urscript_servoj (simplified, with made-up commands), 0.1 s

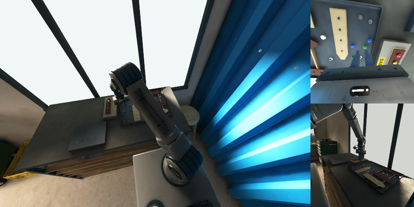R joints -31 49 -7 87 8 44 10, 583 259 84, 0 1 -100, -19 98 1, 15. Torso joints 543. Base. Camera -2 132 770, 62 -15 -77, -24 -97 0
servoj([-0.5353, 0.8639, -0.1179, 1.5118, 0.1369, 0.7742, 0.1727])
rq_move(221)
set_torso([0.543])
set_base([0.000, 0.000, 0.0000])

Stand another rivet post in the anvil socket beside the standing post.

servoj([-0.4356, 0.8778, -0.1127, 1.4823, 0.1281, 0.7896, 0.0859])
